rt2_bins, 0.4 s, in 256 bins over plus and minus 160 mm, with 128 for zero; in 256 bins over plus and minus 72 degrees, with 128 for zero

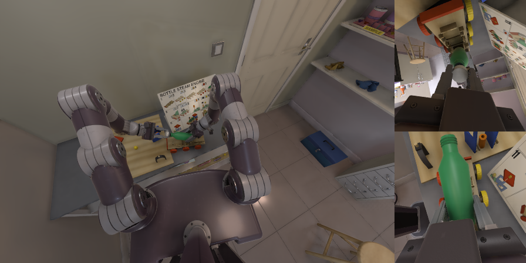R 427 -29 92, 1 67 -75, 100 -2 0, 49. L 432 96 165, 3 -81 -59, 87 -27 41, 31. Base. Camera 10 -13 834, 51 -10 -85, -19 -98 0

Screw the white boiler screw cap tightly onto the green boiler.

0 128 128 128 128 128 128 137 129 124 122 126 129 128 187 128 128 128
